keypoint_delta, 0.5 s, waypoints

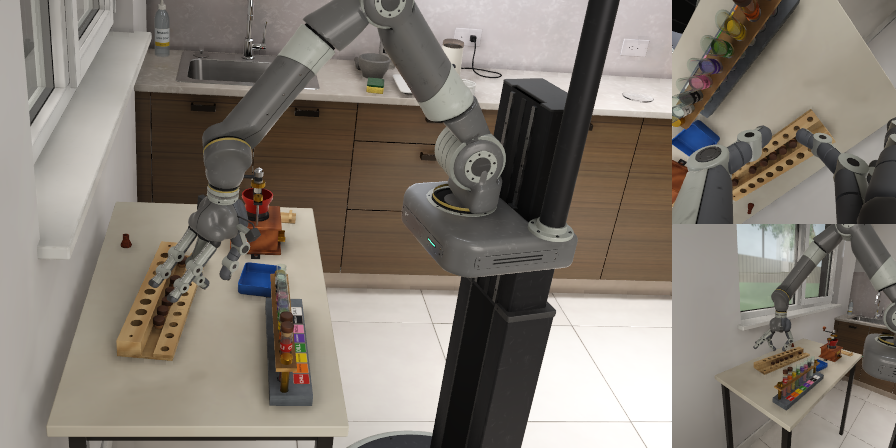R -167 866 1433, -6 100 3, -69 -2 -72, 31, tips 0 -28 176, 30 125 157, 0 26 179, -30 123 158. Base. Camera 1059, 4 45 89, 100 -9 0

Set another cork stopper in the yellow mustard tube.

R412554546462498514509499479t500501500i500499501m500500500r500502498 B499500500
